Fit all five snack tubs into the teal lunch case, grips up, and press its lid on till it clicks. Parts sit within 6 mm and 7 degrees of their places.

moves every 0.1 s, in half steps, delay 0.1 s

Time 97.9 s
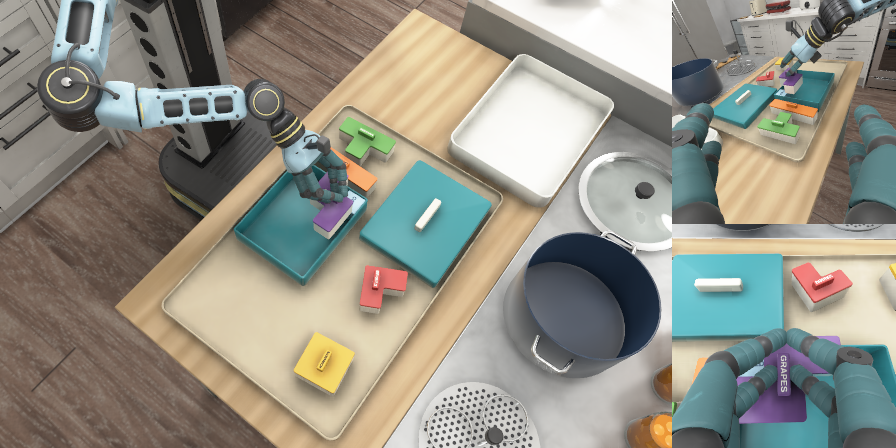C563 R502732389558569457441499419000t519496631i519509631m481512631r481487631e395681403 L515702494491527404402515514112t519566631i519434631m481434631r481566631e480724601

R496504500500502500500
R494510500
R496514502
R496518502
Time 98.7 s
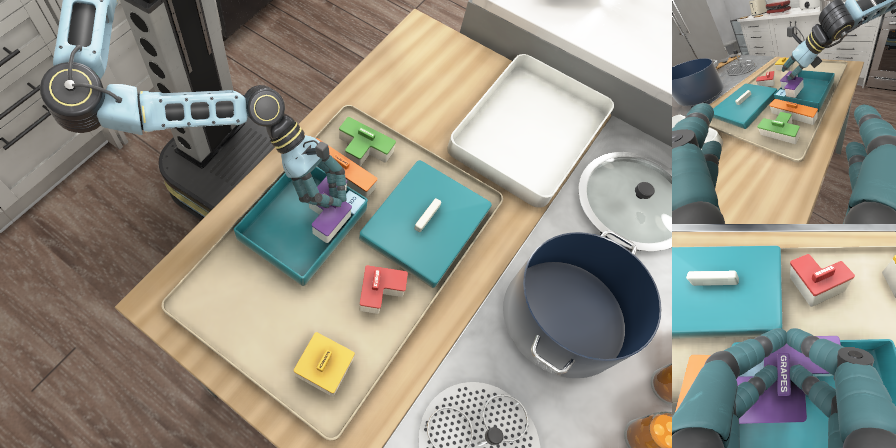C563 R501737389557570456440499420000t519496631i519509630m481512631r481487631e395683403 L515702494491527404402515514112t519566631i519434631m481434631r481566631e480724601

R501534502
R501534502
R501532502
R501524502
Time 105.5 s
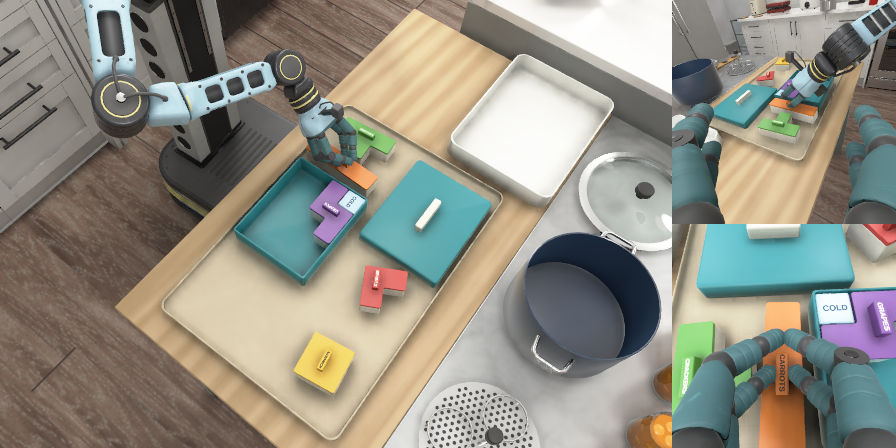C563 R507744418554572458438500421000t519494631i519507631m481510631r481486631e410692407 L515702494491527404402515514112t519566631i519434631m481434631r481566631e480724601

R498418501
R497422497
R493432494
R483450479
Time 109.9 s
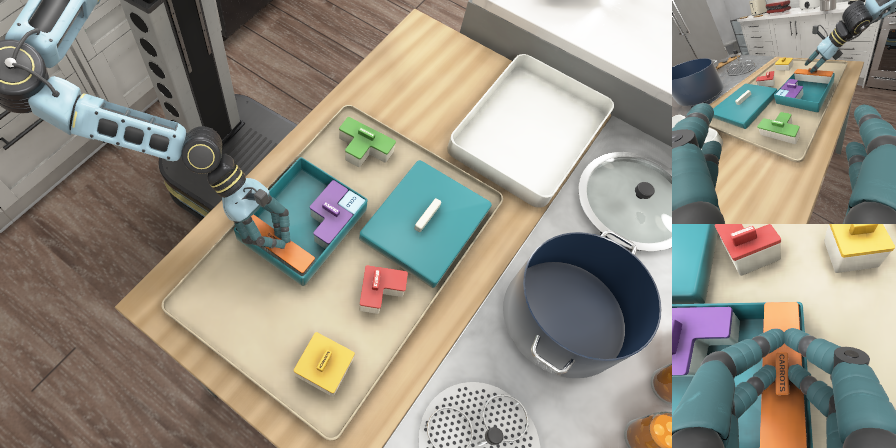C563 R475743370555573459440500420000t519494630i519507631m481510631r481486631e375674407 L515702494491527404402515514112t519566631i519434631m481434631r481566631e480724601

R499510503500500500500
R499504503t500502500
Ri500497499
hold
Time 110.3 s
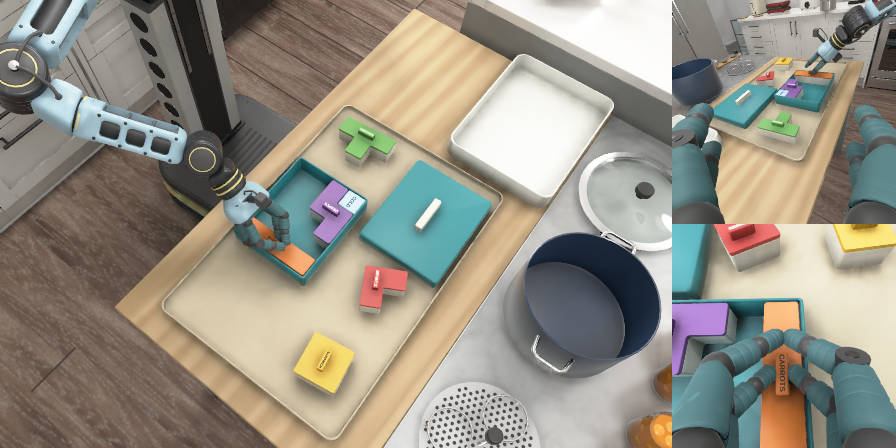C563 R475745370555572459440500420000t519494630i519507630m481510631r481486631e375675406 L515702494491527404402515514112t519566631i519434631m481434631r481566631e480724601

Rt500502499
hold
Ri500497499r500505498
Rt500496500i500503500m500500499r500501499
R499496503t500485501i500513501m500510500r500492500
Rt500480501i500520501m500517500r500487500
Rt500482500i500518500m500517500r500486500
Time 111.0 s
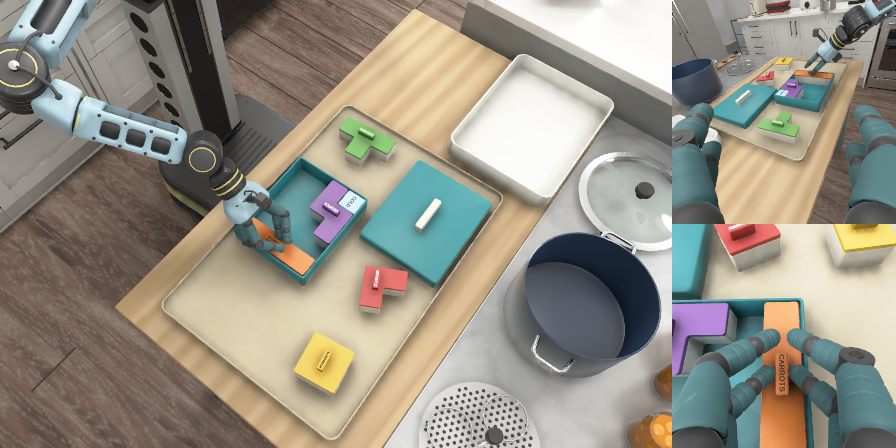C563 R475745370555572459440500420011t519486631i519513631m481514631r481483631e375675406 L515702494491527404402515514112t519566631i519434631m481434631r481566631e480724601

Ri500512500m500511500r500491500
hold
hold
hold
hold
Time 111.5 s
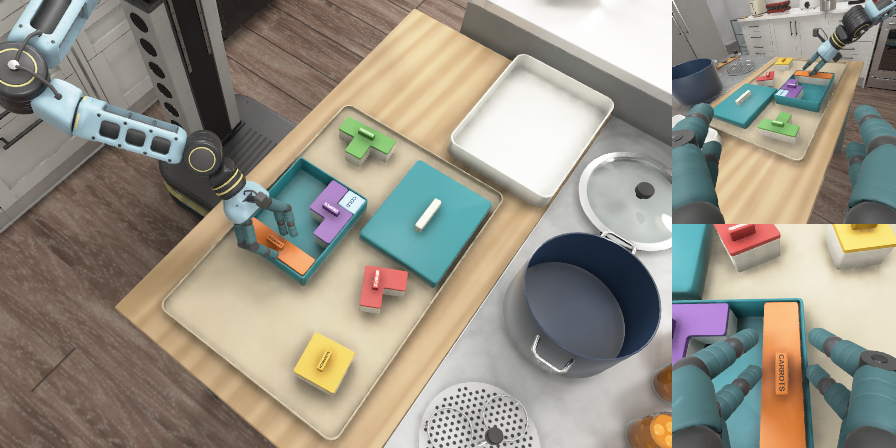C563 R475745370555572459440500420040t519472631i519528631m481528631r481472631e375675406 L515702494491527404402515514112t519566631i519434631m481434631r481566631e480724600

R499496503
R499490503
R499482503
R499464503
R499448503
R498434501
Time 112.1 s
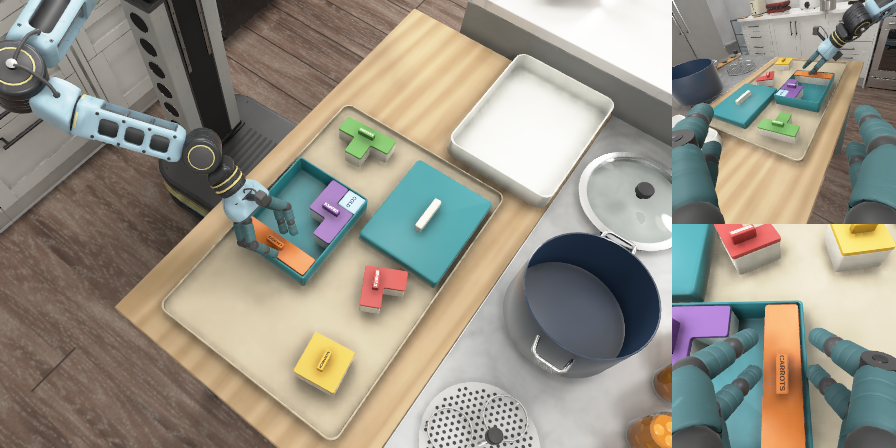C563 R475743370555572459440500420040t519472631i519528631m481528631r481472631e375674407 L515702494491527404402515514112t519566631i519434631m481434631r481566631e480724600

R501432502
R499442503
R501456502
hold
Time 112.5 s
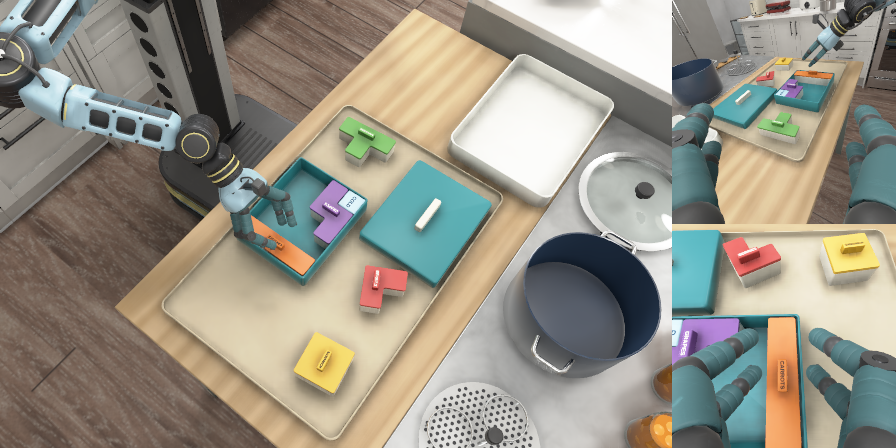C563 R475733370555572459440500420040t519472631i519528631m481528631r481472631e372671407 L514702494491527404402515514112t519566631i519434631m481434631r481566631e480724601

hold
R498494501
hold
hold
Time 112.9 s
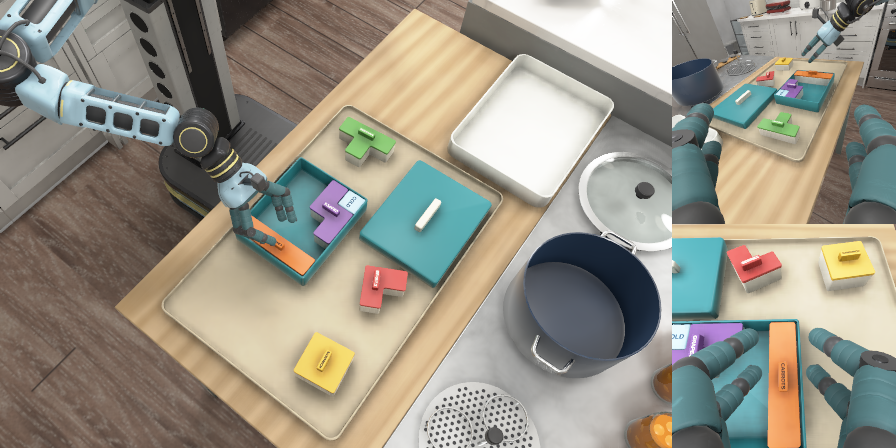C563 R475730370555572459440500420040t519472631i519528631m481528631r481472631e372670407 L515702494491527404402515514112t519566631i519434631m481434631r481566631e480724600

hold
B501499501
B507496510
B519489527
B532482545
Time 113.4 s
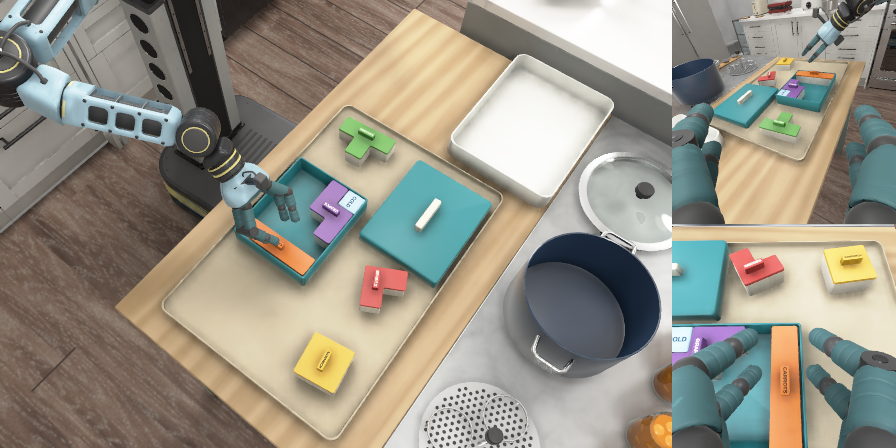C563 R478730370556572459442500419040t519472631i519528631m481528631r481472631e373670406 L515701494493526404402516512112t519566631i519434631m481434631r481566631e480724600

B541476557
B546474562
B545475561
B538479552
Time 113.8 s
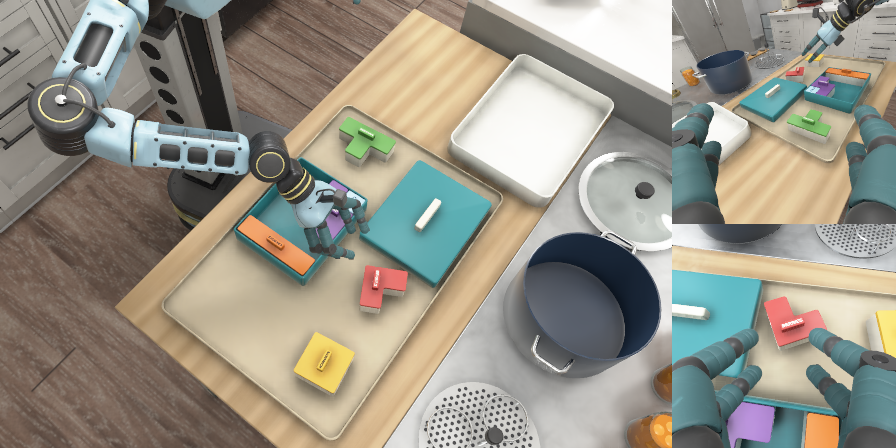C563 R514731363562572470456500410040t519472631i519528631m481528631r481472631e401670384 L530702492509527404401515495112t519566631i519434631m481434631r481566631e477724592

B526485537
B512493518
hold
hold
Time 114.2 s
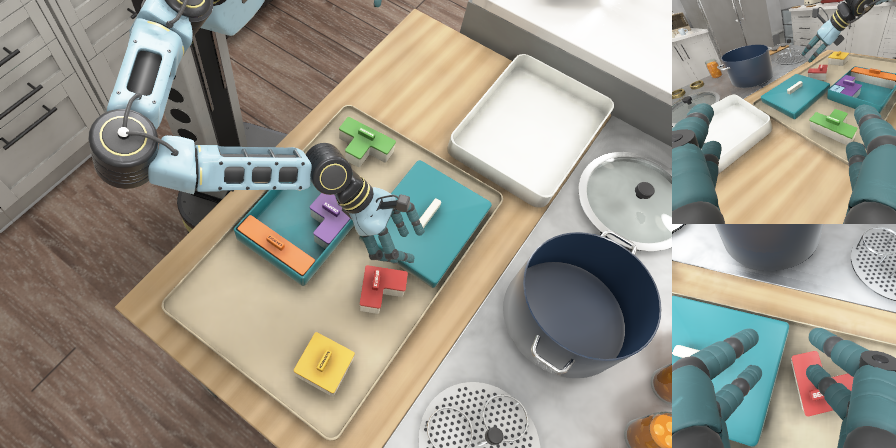C563 R534731363564573475464500407040t519472631i519528631m481528631r481472631e423670371 L538702493517527405402515486112t519566631i519434631m481434631r481566631e474724587

hold
hold
hold
hold
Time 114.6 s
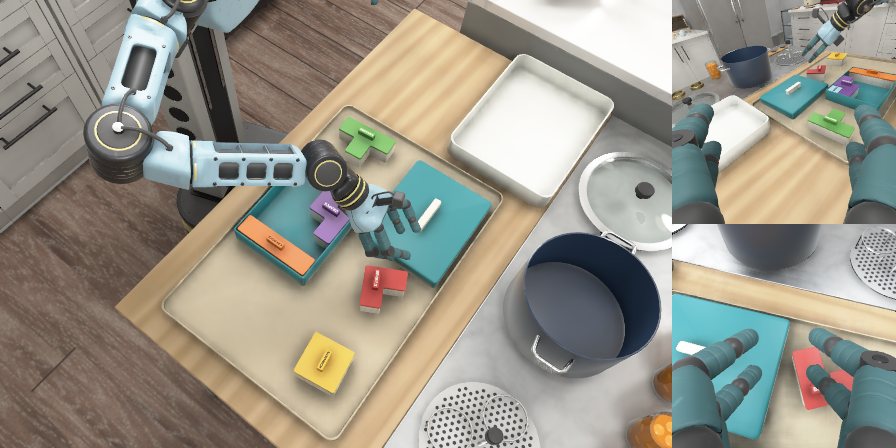C563 R532730364565572475464500407040t519472631i519528631m481528631r481472631e423670372 L537701494517527405402515487112t519566631i519434631m481434631r481566631e475724587

hold
hold
hold
hold
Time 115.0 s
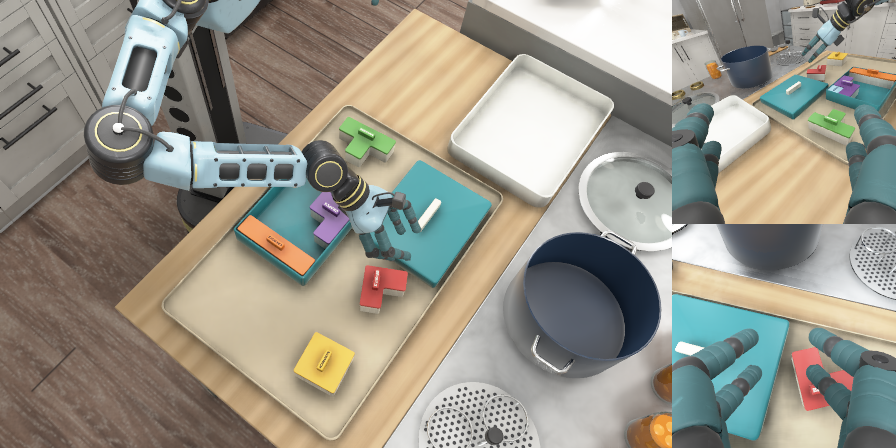C563 R532730363565572475464500407040t519472631i519528631m481528631r481472631e423670372 L537702493517527405402515487112t519566631i519434631m481434631r481566631e475724587

R498498512
R495498526500502500500
R489498552500504500500
R486498577500506500500
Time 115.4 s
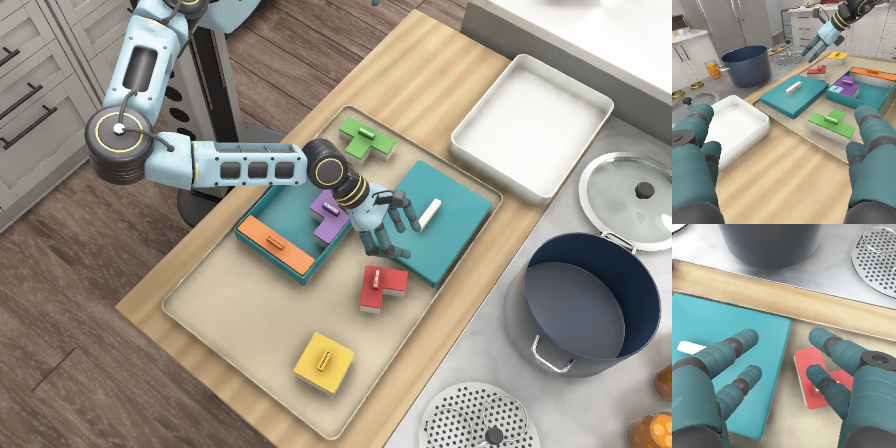C563 R532730365564572475464500407040t519472631i519528631m481528631r481472631e423670372 L537702493517527405402515487112t519566631i519434631m481434631r481566631e475724587

R484498602500508500500
R481498621500508500500
R481498631500508500500
R479498637500510500500
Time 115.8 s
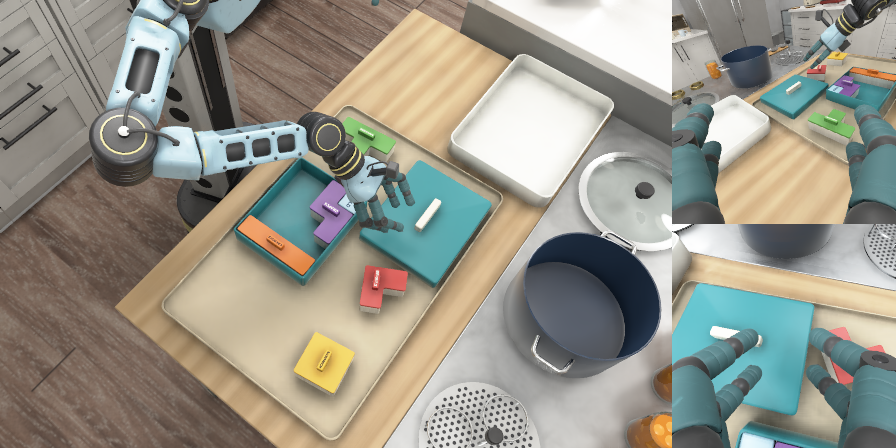C563 R530730380563572472460500408040t519472631i519528631m481528631r481472631e424671372 L537702493517527405402515487112t519566631i519434631m481434631r481566631e475724587

R479498637500510500500
R479500637500510500500
R479504637500510500500
R477510637500510500500e592570523
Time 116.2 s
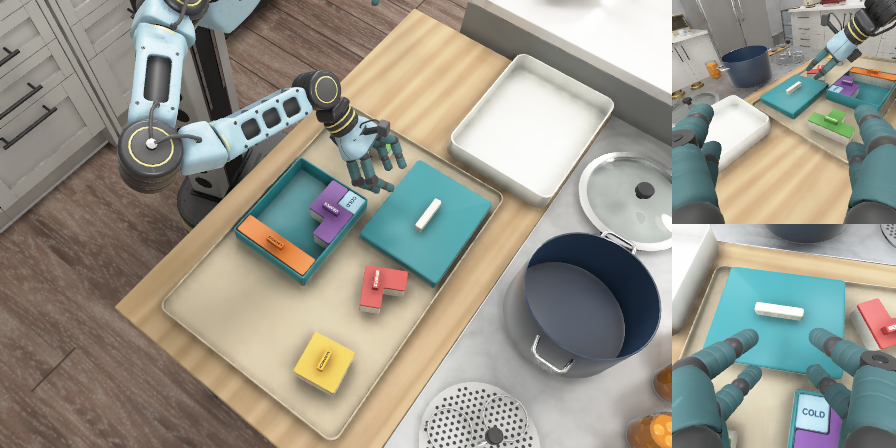C563 R527730401562572469455500411040t519472631i519528631m481528631r481472631e432678372 L537702493517527405402515487112t519566631i519434631m481434631r481566631e475724587

R477516637500510500500e605572534
R479522637500510500500e625550539
R479530628500510500500e636526545
R482532614e631508550
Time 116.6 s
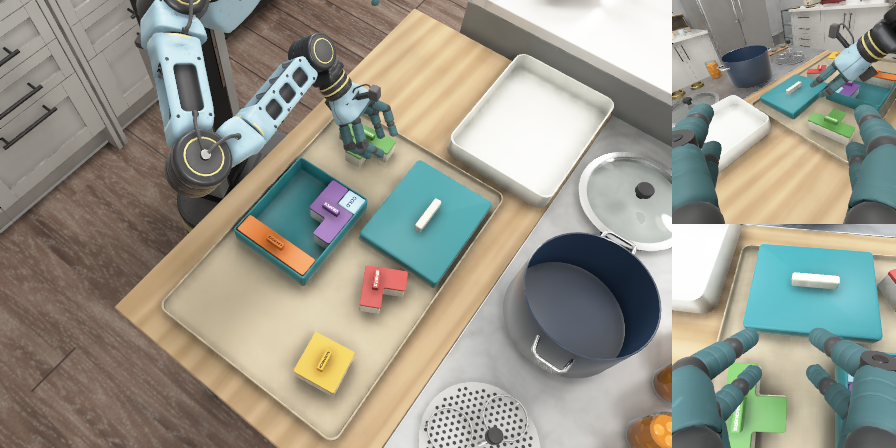C563 R523733422560573466450500413041t519472631i519528631m481528631r481472631e447689376 L537702493517527405402515487112t519566631i519434631m481434631r481566631e475724587

R486532586498506501500e605502545
R488528559e574500537
R490522534500502500500e544498523
R494514516
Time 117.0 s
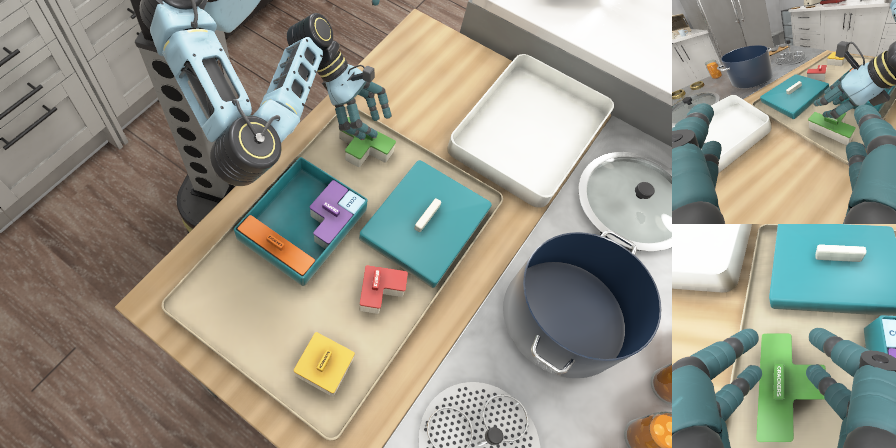C563 R521738436559572463447499415041t519472631i519528631m481528631r481472631e465690383 L537702494517527405402515487112t519566631i519434631m481434631r481566631e475724587

R496508506
hold
hold
hold
hold
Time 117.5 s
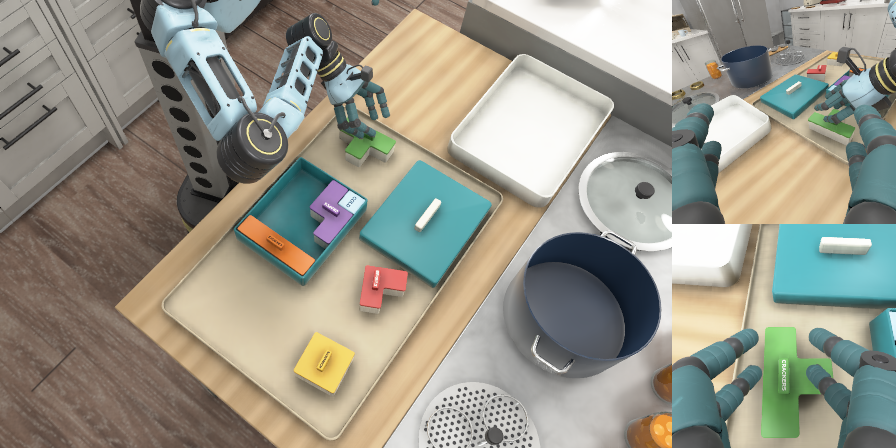C563 R521740437559572463447500415041t519472631i519528631m481528631r481472631e468690385 L537702493517527405402515487112t519566631i519434631m481434631r481566631e475724587

hold
R499500498
hold
hold
R497500499
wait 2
R498504501t500504501i500495500m500494500r500505500e504494500
R498510501e509490501
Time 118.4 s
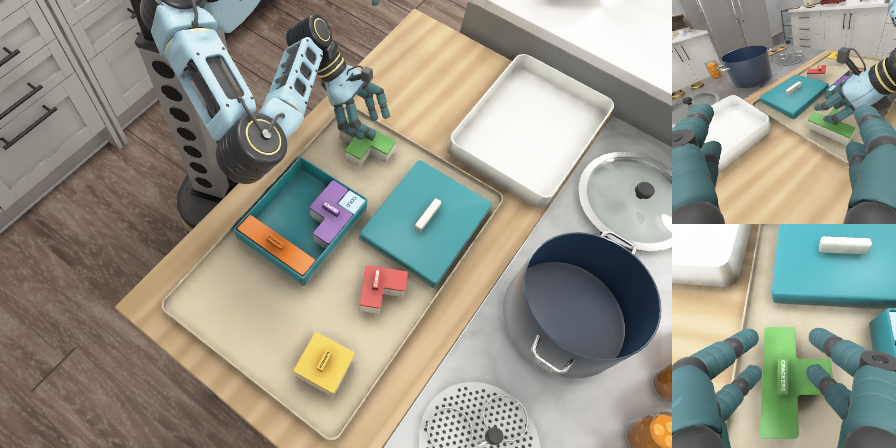C563 R521740437559572463447500415040t519472631i519528631m481528631r481472631e467690384 L537702493517527405402515487112t519566631i519434631m481434631r481566631e475724587

R498518501t500505500i500495500m500494500r500505500e514486503
R498524501t500506500i500495500m500494500r500505500e517484504
R498526501t500506500i500495500m500494500r500505500e517484504
R498526501t500505500i500495500m500494500r500505500e518484506
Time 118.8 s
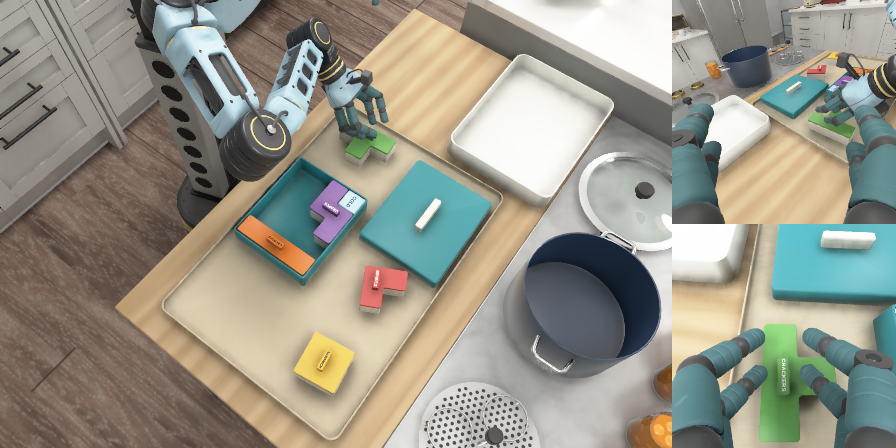C563 R521743437559572463447500415028t519478631i519522631m481521631r481478631e469688385 L537702493517527405402515487112t519566631i519434631m481434631r481566631e475724587

R496522502t500506500i500495500m500494500r500505500e515486505
R498516501t500506500i500495500m500494500r500505500e513490505
R497510499t500505500i500495500m500494500r500505500
Rt500506500i500495500m500494500r500505500
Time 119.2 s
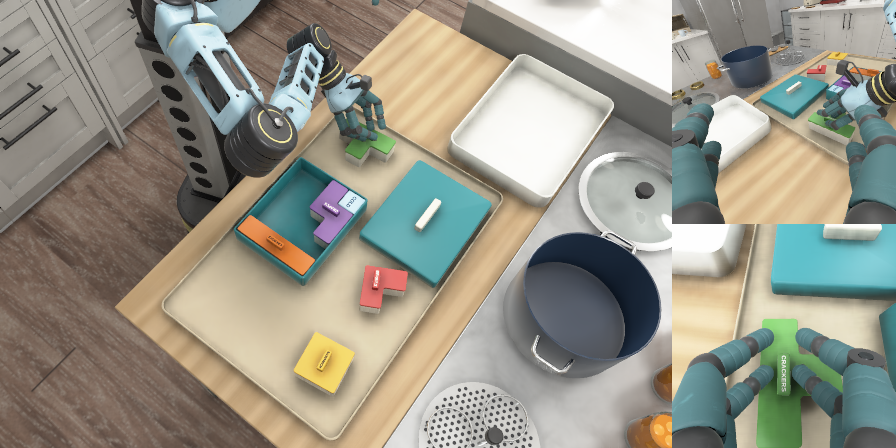C563 R521746437559572463447500415017t519484631i519517631m481515631r481482631e471686386 L537702493517527405402515487112t519566631i519434631m481434631r481566631e475724587

Rt500506500i500495500m500494500r500505500
Rt500506500i500495500m500494500r500501500
Rt500506500i500495500m500493500r500500499
Rt500505500i500495500m500498499
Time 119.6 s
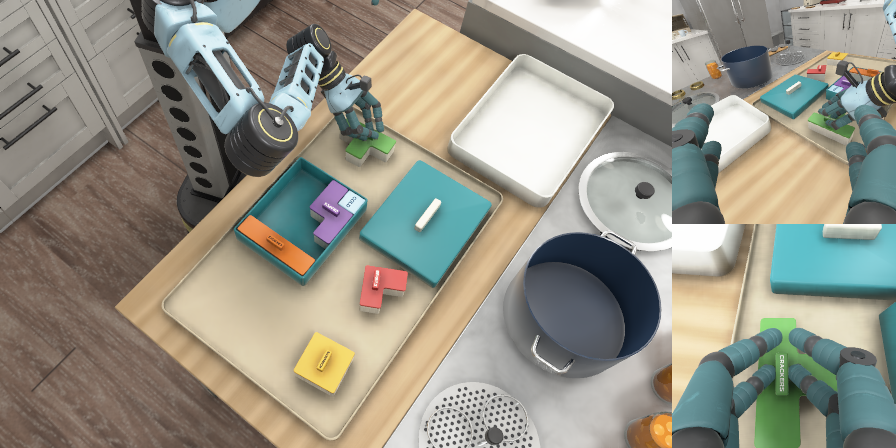C563 R521746437559572463447500415003t519492631i519511631m481511632r481485632e472685386 L537702494517527405402515487112t519566631i519434631m481434631r481566631e475724587

Ri500495500
Rt500501499i500499499m500495498r500502499
Rt500506497i500491496m500487495r500510497
R498496501t500504498i500495497m500491497r500506498
R498486501t500504498i500494497m500490496r500507498e506484500
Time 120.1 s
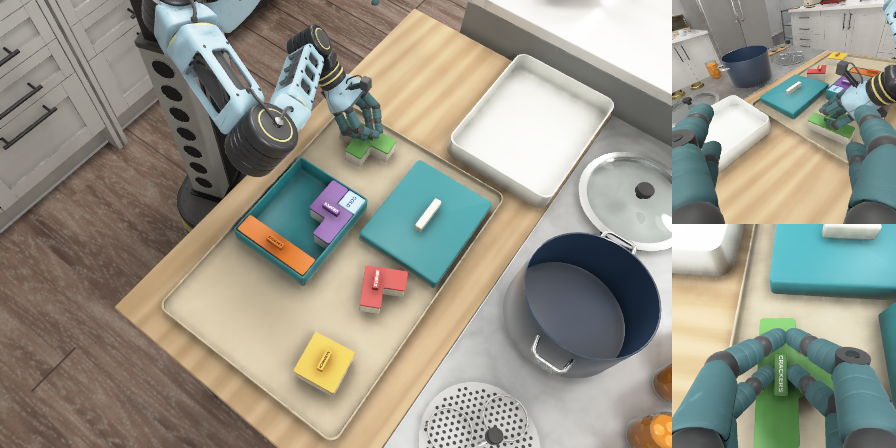C563 R521746437559572463447499415000t519495631i519508631m481509632r481485631e472685386 L537702493517527405402515487112t519566631i519434631m481434631r481566631e475724587

R499468503t500503498i500496498m500492497r500505498e514464496
R498448501t500503498e518446497
R497430499500504500500t500503499e520434496
R493418494500510500500t500502499e518428497
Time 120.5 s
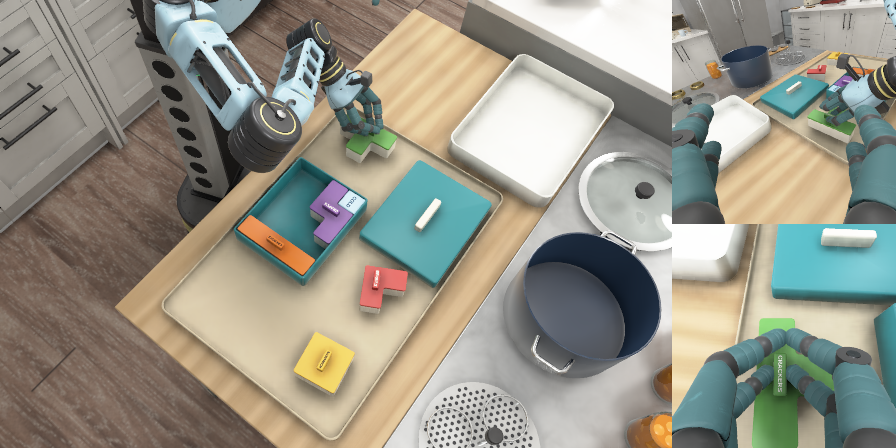C563 R521742437559572464448500415000t519496630i519508631m481508631r481484631e473681385 L537702493517527405402515487112t519566631i519434631m481434631r481566631e475724587

R489420485500522500500i500496498e521426504
R484432476500536500500e524432512
R477450464500554500500e532434519
R471468456500570500500e536436529 Le500500500
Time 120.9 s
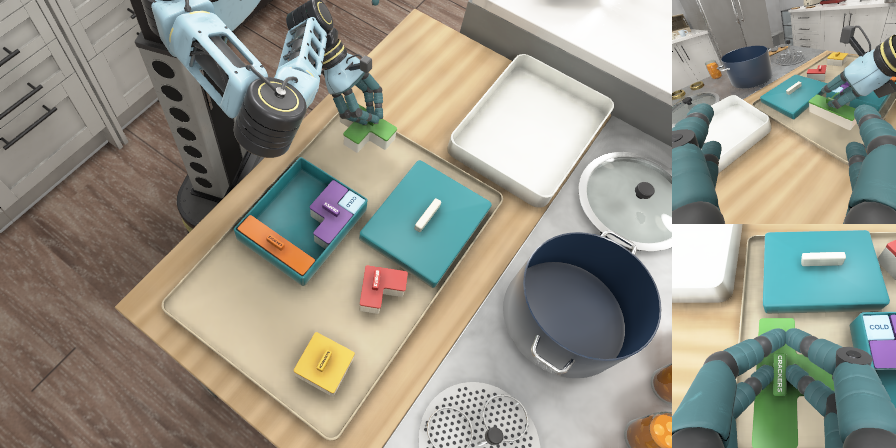C563 R519730434554573457438500422000t519495630i519508630m481508631r481484631e476671385 L537702493517527405402515487112t519566631i519434631m481434631r481566631e475724587

R468482448498578501500e535434531
R466490445498584501500t500502499e530436531
R466494445498586501500e522438528
R464496444498586501500e514442524
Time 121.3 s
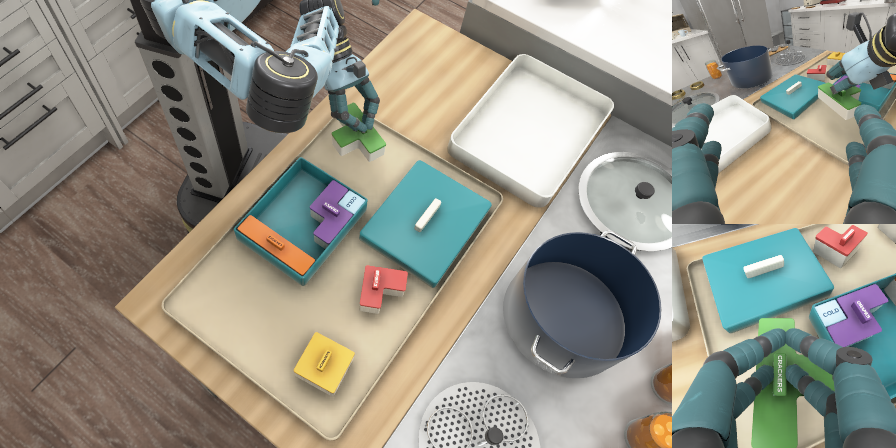C563 R514728426533573440412500452000t519495630i519508630m481508631r481484631e481661389 L537702494517527405402515487112t519566631i519434631m481434631r481566631e475724587

R464498444498586501500e508450518
R464496445500586500500e496462506
R464498445500586500500e489482494
R464498445500586500500i500497498
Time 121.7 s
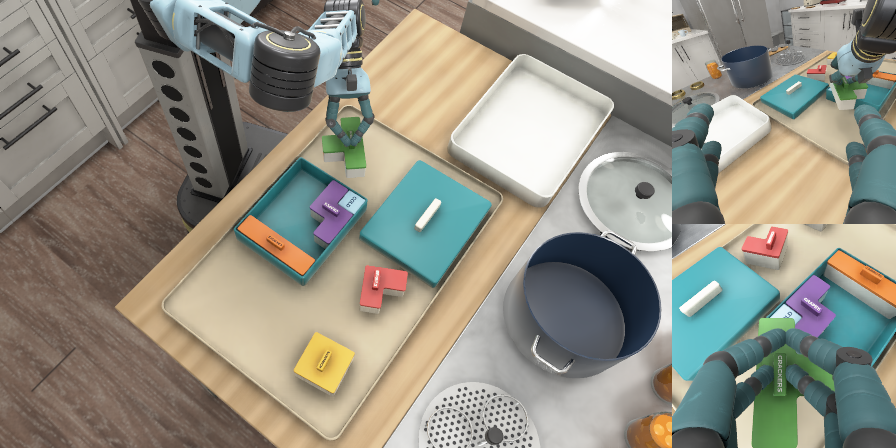C563 R508727417503573431400500495000t519495630i519508630m481508631r481484631e482652392 L537702494517527405402515487112t519566631i519434631m481434631r481566631e475724587

R464498445500586500500
R464498445500586500500
R464498445498586501500i500497499
R465498447498584501500
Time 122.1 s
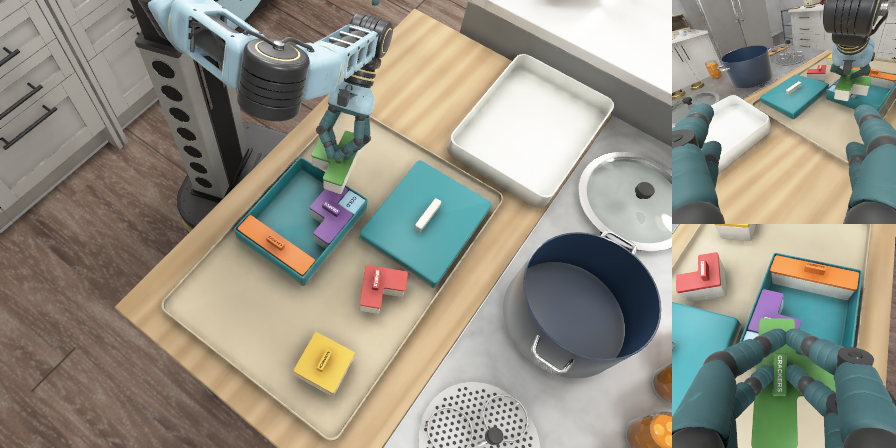C563 R503727409472573437408500540000t519495630i519508630m481508631r481484631e478653388 L537702493517527405402515487112t519566631i519434631m481434631r481566631e475724587

R465500447498584501500
R463500448500584500500
R463500448500584500500
R465498447500582500500
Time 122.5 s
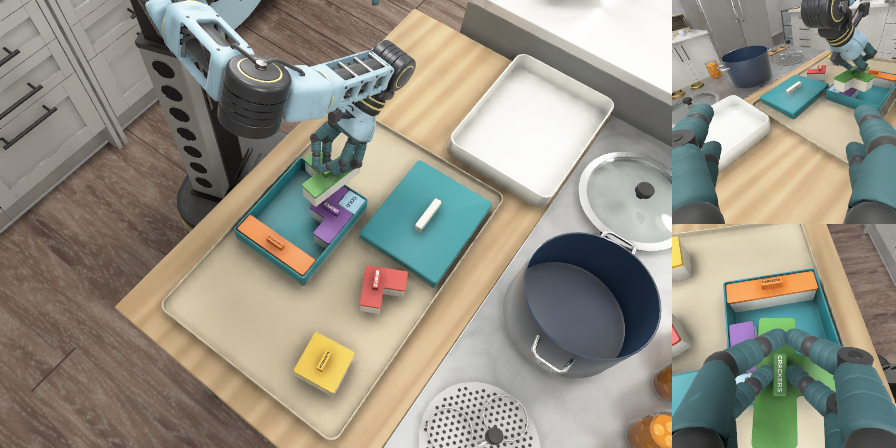C563 R497727401447572456436500577000t519495630i519509630m481508631r481484631e472656383 L537702493517527405402515487112t519566631i519434631m481434631r481566631e475724587

R466498449498582501500e447506470
R466498449498582501500
R466498449500584500500
R468498448500584500500
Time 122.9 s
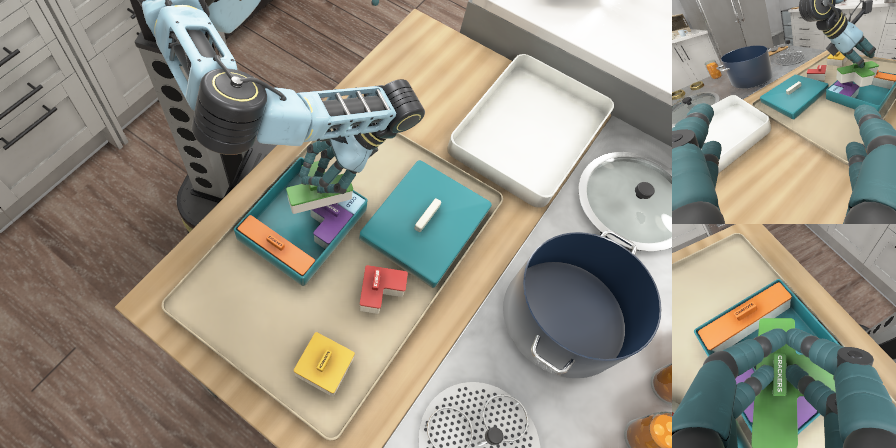C563 R491727393433572483475500597000t519495630i519509630m481508631r481484631e464657378 L537702493517527405402515487112t519566631i519434631m481434631r481566631e475724587

R468498448500584500500i500496499
R468500448498582501500
R468504448498580501500
R469508452498578501500
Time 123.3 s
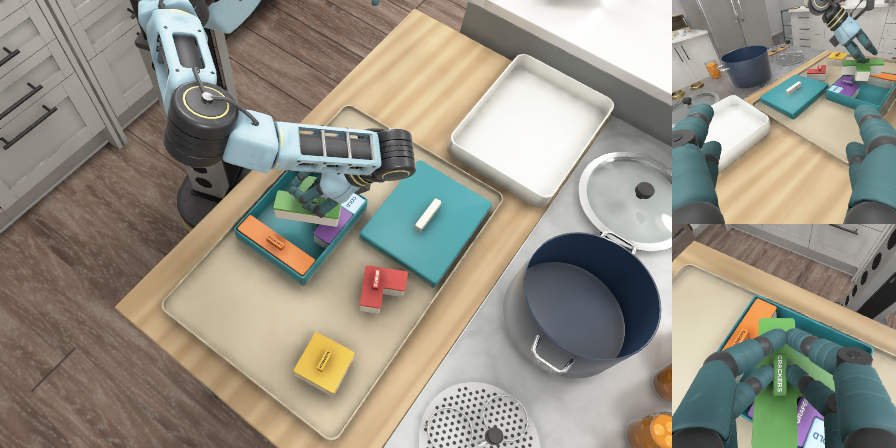C563 R487728386432572514520499598000t519495630i519508630m481508631r481484631e454660374 L537702493517527405402515487112t519566631i519434631m481434631r481566631e475724587

R474514459500568500500
R477518466499554498500
R485520478499536498500
R491520489498522501500
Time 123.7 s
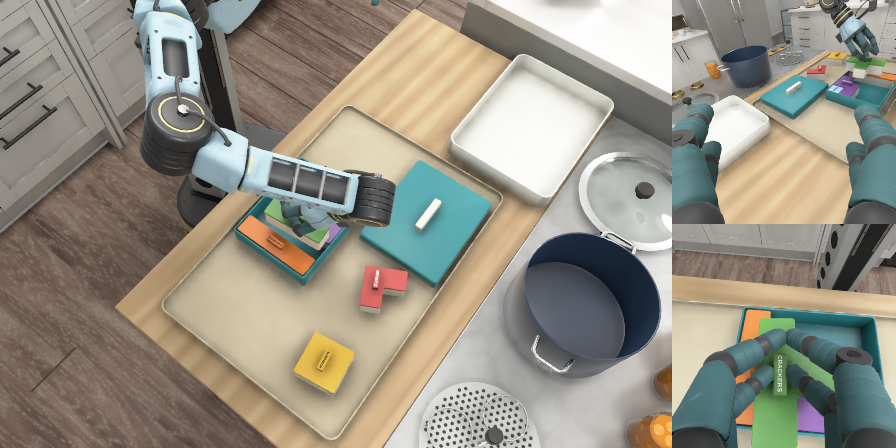C563 R483730380442572537553499585000t519495630i519508631m481508631r481484631e445662372 L537702493517527405402515487112t519566631i519434631m481434631r481566631e475724587

R497514497
R497510499
hold
hold
